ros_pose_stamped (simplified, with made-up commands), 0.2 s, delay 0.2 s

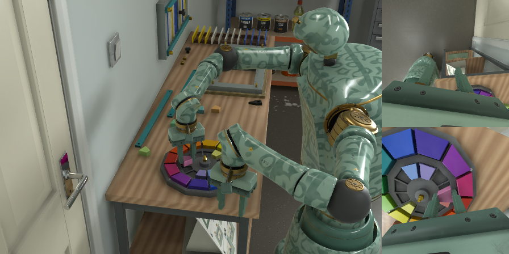R 556 13 60, -1 0 -100, 94 34 -1, 30. L 432 356 146, 0 0 -100, 87 -49 0, 48. Base. Camera 528 1282 973, 1 -85 -53, -100 -1 -1
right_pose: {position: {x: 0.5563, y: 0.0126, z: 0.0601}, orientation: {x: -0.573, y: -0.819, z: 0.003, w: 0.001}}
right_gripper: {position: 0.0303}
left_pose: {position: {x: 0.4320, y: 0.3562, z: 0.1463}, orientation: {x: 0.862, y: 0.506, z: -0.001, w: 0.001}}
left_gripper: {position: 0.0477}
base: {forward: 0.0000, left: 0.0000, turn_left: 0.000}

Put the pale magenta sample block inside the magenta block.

right_pose: {position: {x: 0.5554, y: 0.0121, z: 0.0495}, orientation: {x: -0.573, y: -0.819, z: -0.002, w: -0.001}}
right_gripper: {position: 0.0188}
